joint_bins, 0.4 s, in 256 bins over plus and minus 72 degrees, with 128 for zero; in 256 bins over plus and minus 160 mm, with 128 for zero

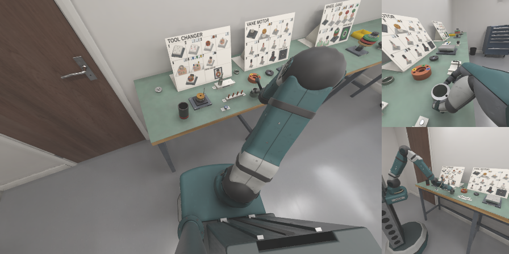R joints 34 29 117 -21 58, 591 -312 899, 68 16 -71, 23 -97 0, 29, tips 15 13 124, 15 71 125, 6 43 66. Torso joints 547. Base. Camera 8 166 1483, 52 -5 -85, -10 -99 0

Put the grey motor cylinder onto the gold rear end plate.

127 128 110 165 89 38 128 128 128 128 128 128 128 128 127 128 128 128 128
